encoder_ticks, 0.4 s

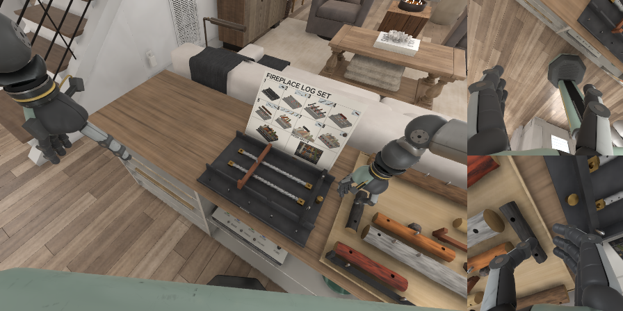R joints 84 64 -104 102 -70 -4 87, 470 -375 98, 0 5 -100, 77 64 3, 25, tips 0 -22 145, 23 21 147, 0 21 147, -23 20 147. L joints 160 62 -140 131 -84 31 -123, 375 342 382, 0 0 -100, 0 -100 0, 126, tips 0 76 145, 23 -74 147, 0 -74 147, -23 -74 147. Torso joints 748. Base. Camera 128 6 732, 60 5 -80, 8 -100 0
3006,2782,861,3209,1256,1998,3034,25,0,-22,145,23,21,147,0,21,147,-23,20,147,3873,2755,455,3542,1087,2401,650,126,0,76,145,23,-74,147,0,-74,147,-23,-74,147,748,0,0,2048

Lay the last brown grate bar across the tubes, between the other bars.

2990,2925,880,3189,1259,2005,3118,25,0,-23,145,23,22,147,0,21,147,-23,21,146,3873,2754,456,3541,1087,2402,650,126,0,76,145,23,-74,147,0,-74,147,-23,-74,147,747,0,0,2048
